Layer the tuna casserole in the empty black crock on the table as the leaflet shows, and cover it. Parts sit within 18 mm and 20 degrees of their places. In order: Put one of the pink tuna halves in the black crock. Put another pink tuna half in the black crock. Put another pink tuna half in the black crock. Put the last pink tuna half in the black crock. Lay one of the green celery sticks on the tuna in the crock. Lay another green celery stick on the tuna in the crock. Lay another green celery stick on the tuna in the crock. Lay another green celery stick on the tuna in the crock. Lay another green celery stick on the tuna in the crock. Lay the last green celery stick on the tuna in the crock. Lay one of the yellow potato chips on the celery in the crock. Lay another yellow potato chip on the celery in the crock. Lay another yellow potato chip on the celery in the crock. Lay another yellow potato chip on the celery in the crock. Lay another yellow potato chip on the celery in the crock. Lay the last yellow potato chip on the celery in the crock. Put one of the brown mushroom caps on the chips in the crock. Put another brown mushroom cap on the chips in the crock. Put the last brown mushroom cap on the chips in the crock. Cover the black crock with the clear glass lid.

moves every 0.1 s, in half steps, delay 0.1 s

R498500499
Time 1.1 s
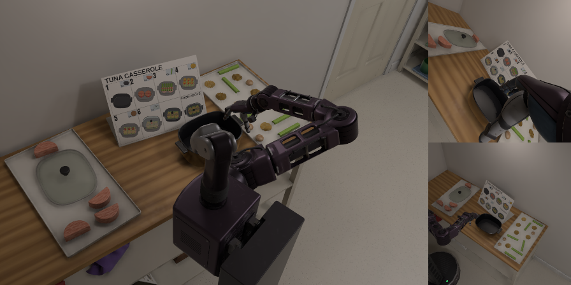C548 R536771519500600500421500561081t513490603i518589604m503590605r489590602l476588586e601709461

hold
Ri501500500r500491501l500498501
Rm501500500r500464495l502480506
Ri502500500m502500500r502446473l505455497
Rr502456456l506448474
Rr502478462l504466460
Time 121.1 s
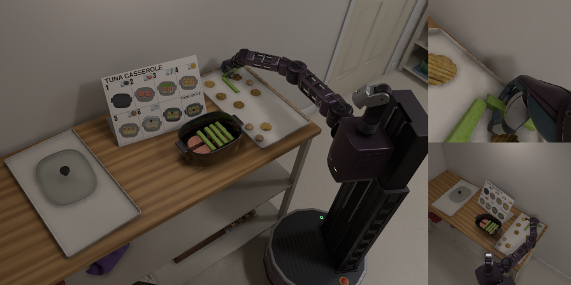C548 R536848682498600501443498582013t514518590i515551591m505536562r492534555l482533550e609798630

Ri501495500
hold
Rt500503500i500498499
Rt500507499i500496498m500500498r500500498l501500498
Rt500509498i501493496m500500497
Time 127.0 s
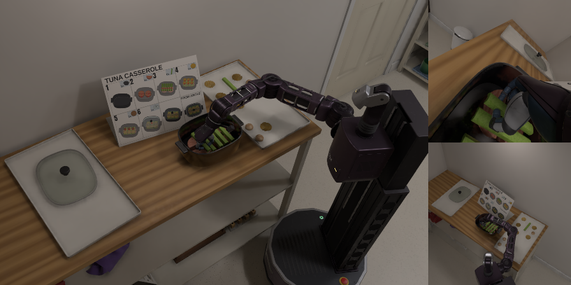C548 R510836546511599505414512450010t514522591i515552593m506537553r491536547l482535543e576793598

Rt500499500i500501500
Rt500496501i499503500
Rt499495501i499504499
Rt499496500
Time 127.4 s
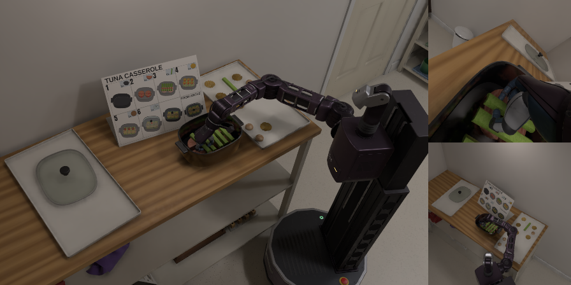C548 R510837546511599506415512449012t514521591i515554593m506537553r491536547l482535543e576793598

hold
Rt500498499i500501500
Rt500498500
hold
hold
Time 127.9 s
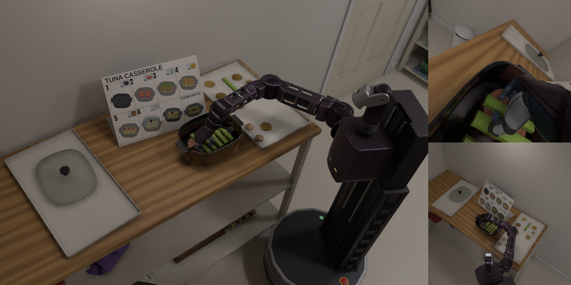C548 R510837546511599506415512449017t513517590i514556592m506537553r491536547l482535543e576793598

Rt500499501
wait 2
R502478499
R502454499
R503428497t501503500i500502500m500499503r500499502l500500501e501464498
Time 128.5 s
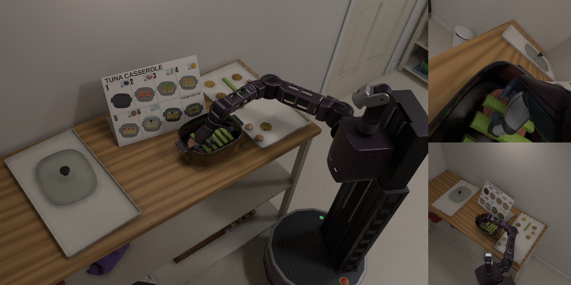C548 R510835546511599505415512449018t513517591i514556592m506537553r491536547l482535543e576791598

R503412497t501504500m500499506r500499503l500500503e497454490
R503410497t501504499m500499506l500499503e499456490
R503424497m500500505r500499506l501498505e498458488
R501454498m500500504l500499503e502470493
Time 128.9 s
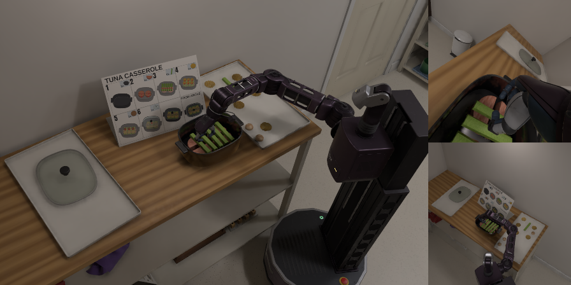C548 R510818546511599505415512449014t514520591i514558592m506536559r492535550l482535546e576783596

R502482499
R502496499l500500501
Rr500500501
hold
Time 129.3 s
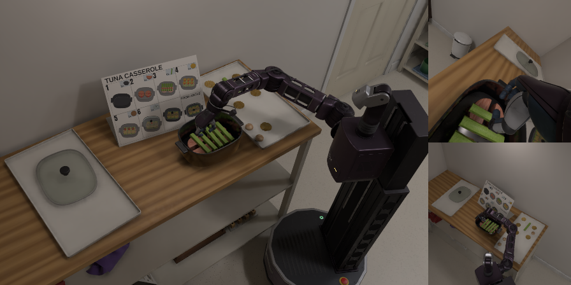C548 R510814546511599505415512449014t514521590i514558592m506536562r492534555l482533549e577781596

Rl500500501 B503502495
B512508482
B524516464
R496502495 B534522449
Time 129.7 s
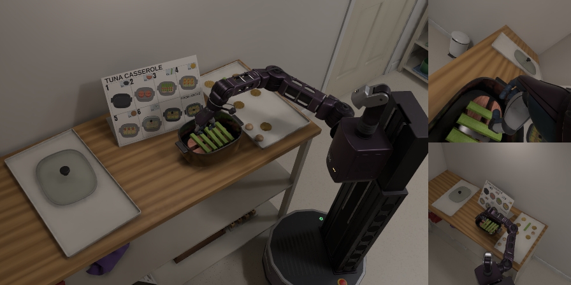C548 R507814552511599505411512456014t514521590i514558592m506536562r492534555l482533550e576781597

Rl501499500 B539525443
B538524443
B531520453
B520513469
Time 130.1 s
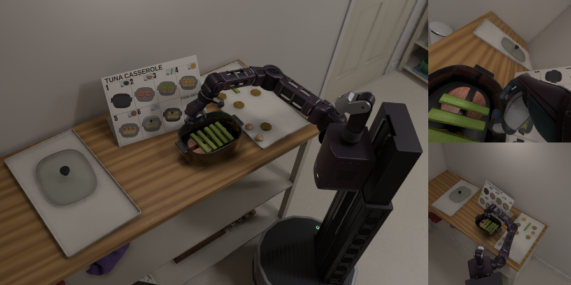C548 R498815565512599503405512470014t514521590i514558592m506536562r492534555l482533550e575781599

B508505487
hold
hold
hold
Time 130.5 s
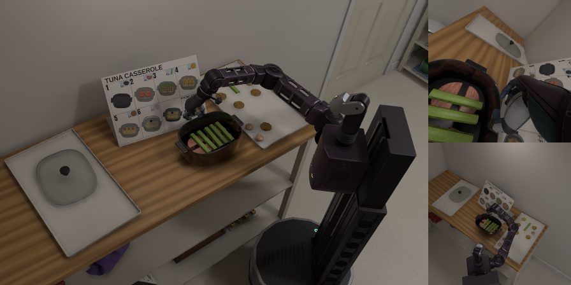C548 R499814567512599503405512471014t514521590i514558592m506536562r492534555l482533550e575781600

hold
hold
hold
R505498503
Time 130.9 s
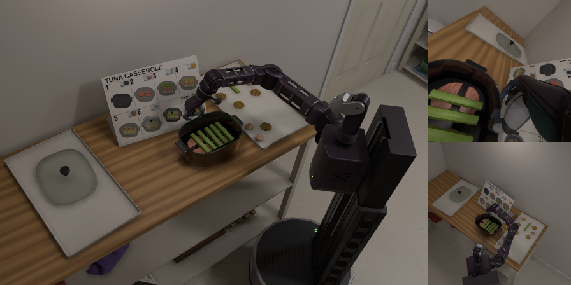C548 R498814567512599503405512471014t514521590i514558592m506536562r492534555l482533550e575781600

R513502521501498502500
R521504544503496503500t500496500i499504499
R536508571504494505500
R546510591506492505500
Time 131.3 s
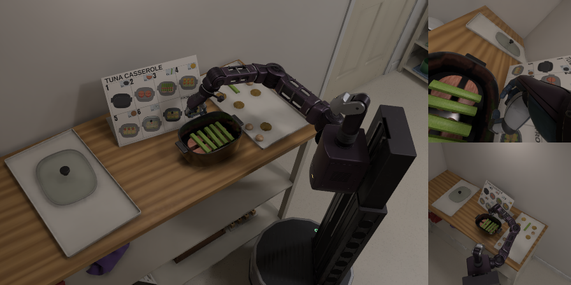C548 R502815575510599504405510469018t514518590i514561591m506536562r492534555l482533550e580783605

R549512602506492505500
R549512602506490507500
R549512602507490508500e572512545
R549512602507488508500
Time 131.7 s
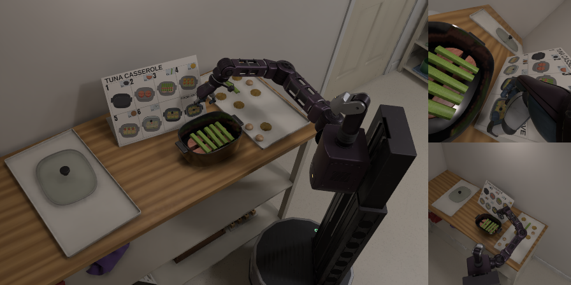C548 R511818596504600509407507463019t514517590i514562591m506536562r492534555l482533550e594786616

R549510602507488508500
R549512602507488508500
R549512602507488508500
R551514602507488508500
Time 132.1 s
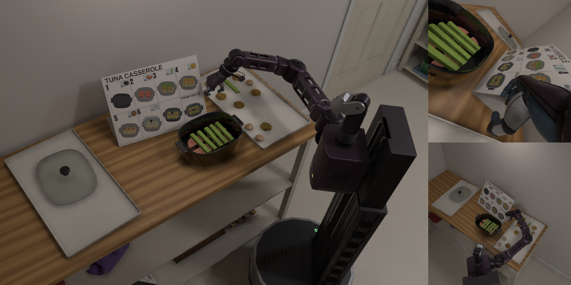C548 R521821618497599513410503456019t514517590i514562591m506536562r492534555l482533550e607790622

R549512602505490509500
R549512602505490509500
R549512602506488507500
R549512602506488507500
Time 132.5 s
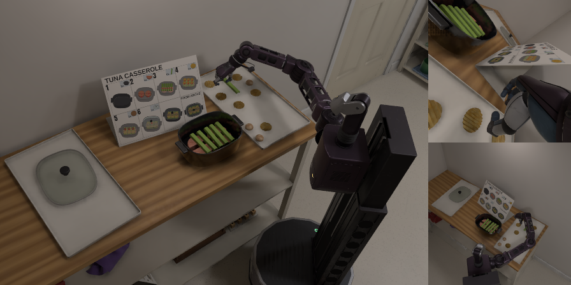C548 R531824640490598516414499449019t514517590i514562591m506536562r492534555l482533550e615792624

R546516599504490507500
R542522590504492507500
R533534567506492505500
R520540540506494505500
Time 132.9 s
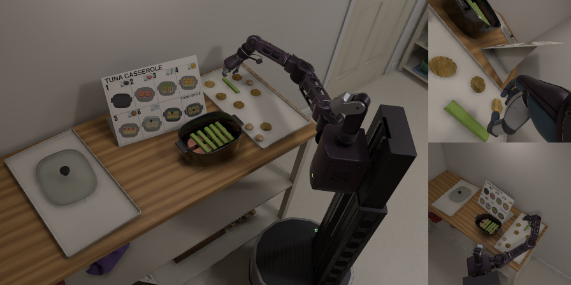C548 R539830660483597518418496443019t514517590i514562591m506536562r492534555l482533550e614794624

R510528518
hold
hold
hold
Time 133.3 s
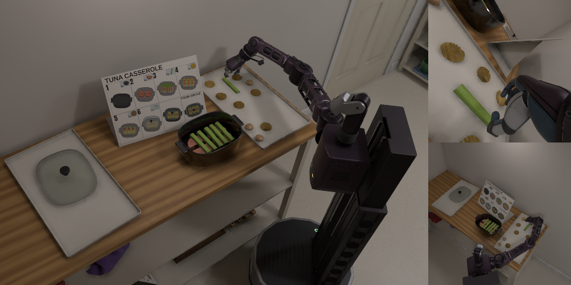C548 R540832661482597518419496442019t514517590i514562591m506536562r492534555l482533550e613795624

hold
hold
R499498496
hold
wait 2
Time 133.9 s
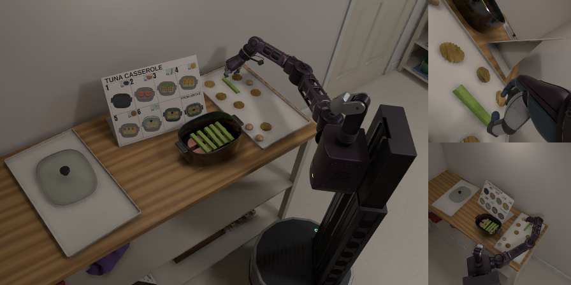C548 R539832661482597518419496442019t514517590i514562591m506536562r492534555l482533550e613795624

R503526495
R505552494e507512504
R505560494e507512502
R503550497
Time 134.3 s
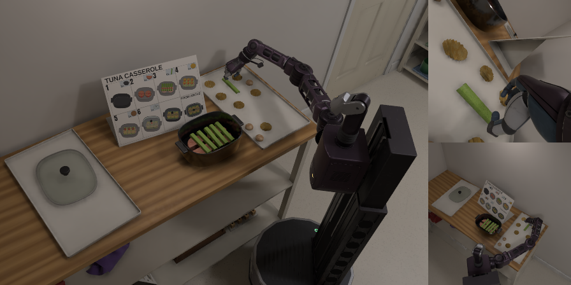C548 R540839661482597518419496442019t514517590i514562591m506536562r492534555l482533550e614797624

R503540497
R501528498
R501520498
R501516498
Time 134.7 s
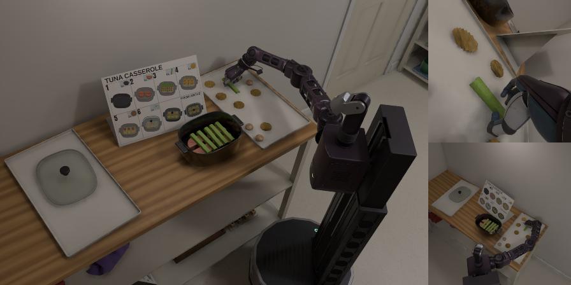C548 R540847661482597518419496442019t514517590i514562591m506536562r492534555l482533550e614799624

hold
hold
Rt500499501
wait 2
R499504496t501504501i501495501
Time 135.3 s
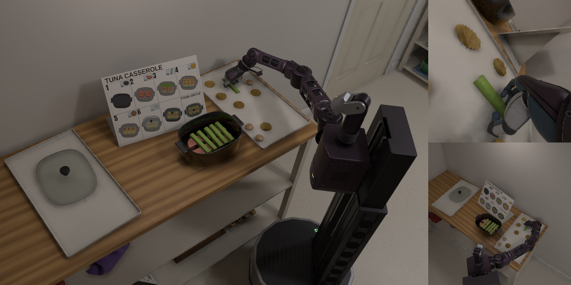C548 R540848661482597519419496442019t513517590i514562591m506536562r492534555l482533550e614799624

hold
R499504496498500499500
Ri501495500
Rt501503500i501494500
Rt501499500
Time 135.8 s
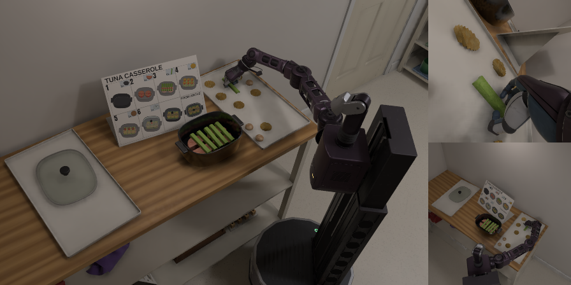C548 R540848660482597517418496442015t513520590i514559592m506536562r492534555l482533550e613799624

R501504498502500499500t500497500i500495500
R502504499t500497500i500495500
Ri501495500
Ri501495500
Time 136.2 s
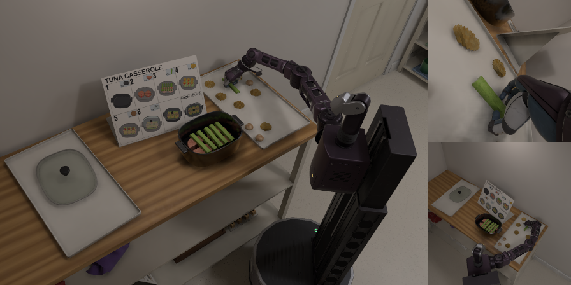C548 R540848660482597518418496442015t514518590i514555592m506536562r492534555l482533550e614799624

Ri501495500
Ri500495500
Ri500497500
Rt500503500i500497499
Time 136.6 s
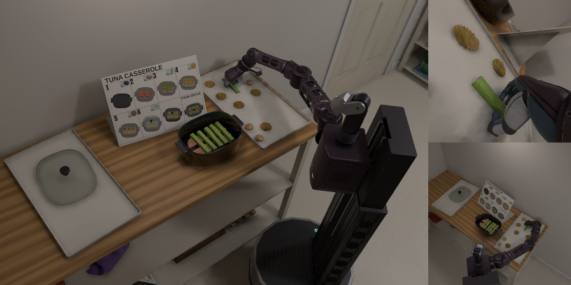C548 R540848660482597518418496442013t514518590i515552592m506536562r492534555l482533550e614799624

Rt501507499i501494497m500500498r500500498l500501498
Rt501509498i502492496m500500497
Rr500500497l501500498
R499500496t501507498i502490496m500500497l501500498
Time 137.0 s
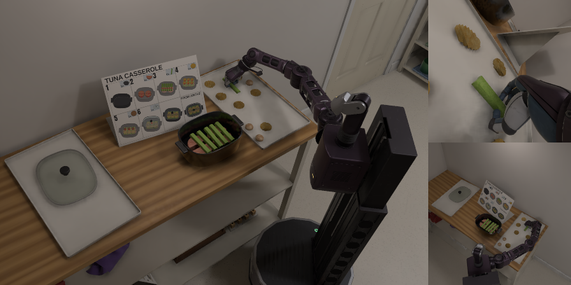C548 R540848661483597518418496443009t514522590i516551591m506536559r492534553l482533548e614799624

R499492496m500500497r500500498
R499478496r500500498l500500498
R499462496t500505497i500491496m500500497r500500498l500500498
R500438494t500502498i500494497r500500498
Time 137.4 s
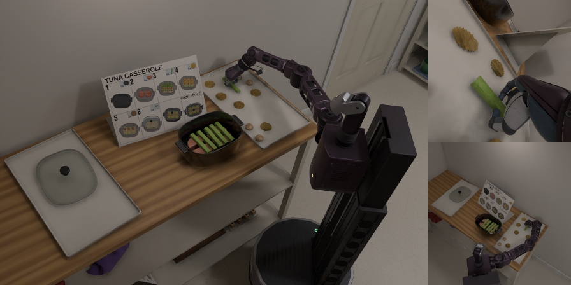C548 R540844661483597518418496442009t514522592i516551592m506536556r492534551l482533545e614798624

R499414490i500495497r500500498l500501498
R495400476m500501499r500501498l500501499
R486398460501500498500
R477420438
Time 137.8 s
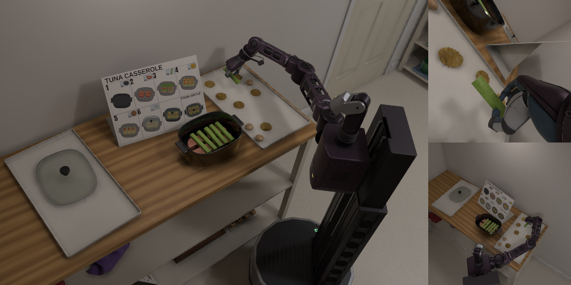C548 R538823655483597519418497442009t515522591i515551592m506537554r492534549l482534544e616793625

R467448412501500498500
R462476394501500498500
R460492389t499502498i501494497r500501500e504496499
R458500387499500498500t499503498i501493497r500501499e489492497
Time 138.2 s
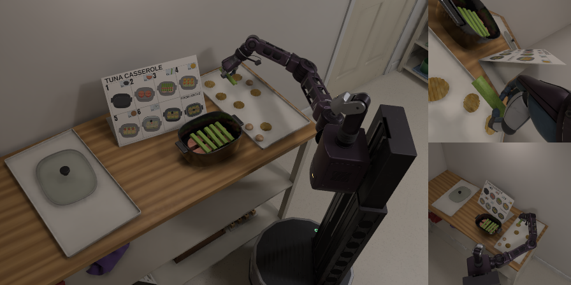C548 R532819637485597520418499442010t515522591i515551592m506537554r492535549l482534544e617791625

R458500387499500498500t499504497i501492496m500501499l500501499
R460500387501500498500t500505497i502491496
R460500389t500506496i502490495r499501499
R460498389
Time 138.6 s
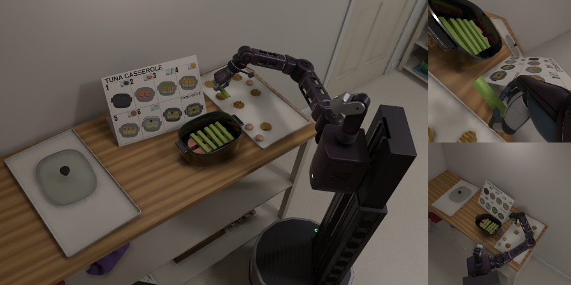C548 R523819615487597521418501443010t515522591i515551592m506538553r492536548l482535543e611790623

R458498389499500498500t499506496
R458498389501500498500t499505497i501491496
R458500389t499502498i501494497m500500499e436488473
R460500389502500499500t499501498m500499500e436484469
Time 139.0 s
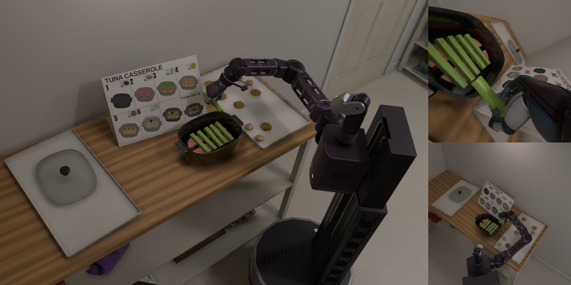C548 R514819590488597522418503443010t514522591i515552592m506538553r491536547l482535543e599789619

R462500388m500499501r500500501l500499501e432482462
R460498389502500499500
R461496391501500498500r500499501
R461498393
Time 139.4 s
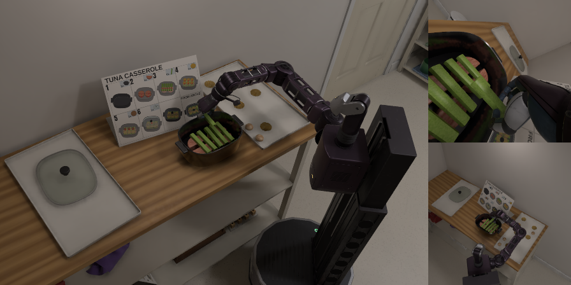C548 R506819567490597523418505443010t514522591i515551592m506537554r491536548l481534544e585785610

R461500393
R467506405m500500501
R476516426502498499500i501495498
R486518454t500503498i501494497
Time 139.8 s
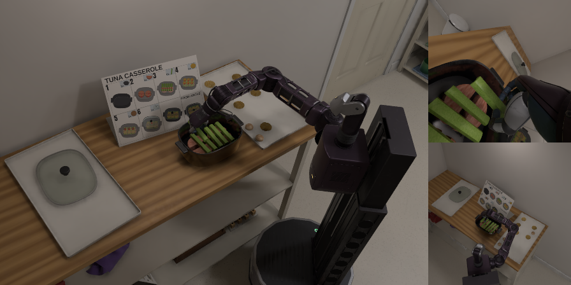C548 R500820551490597523418506443010t514522591i515551592m506537555r491535548l481534544e573785598

Rt500502499i501495498
R500502494
R502498499t499502498
hold
